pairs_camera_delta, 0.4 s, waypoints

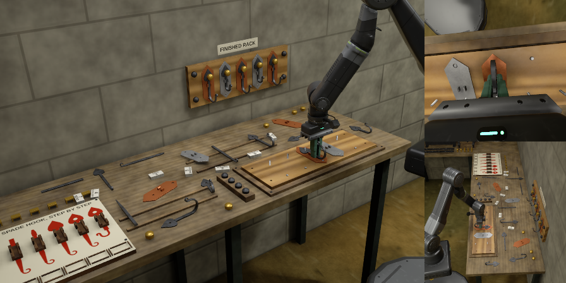R 368 42 1569, 5 90 43, -85 26 -46, 9. Base. Camera 1572, -5 -90 -43

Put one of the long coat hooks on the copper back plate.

position x=+0 y=+1 z=+1 grip=+19 | base forward=+0 left=+0 turn_left=+0.0
